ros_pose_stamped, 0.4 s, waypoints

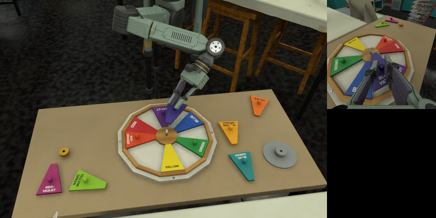R 765 89 94, 63 -50 -60, -61 -79 2, 15. Base. Camera 1513 145 830, -69 -9 -72, -14 99 0
pose: {position: {x: 0.7652, y: 0.0894, z: 0.0937}, orientation: {x: 0.847, y: -0.285, z: 0.423, w: 0.151}}
gripper: {position: 0.0147}
base: {forward: 0.0000, left: 0.0000, turn_left: 0.000}

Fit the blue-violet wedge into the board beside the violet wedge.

pose: {position: {x: 0.7548, y: 0.1014, z: 0.0723}, orientation: {x: 0.845, y: -0.294, z: 0.417, w: 0.158}}
gripper: {position: 0.0078}
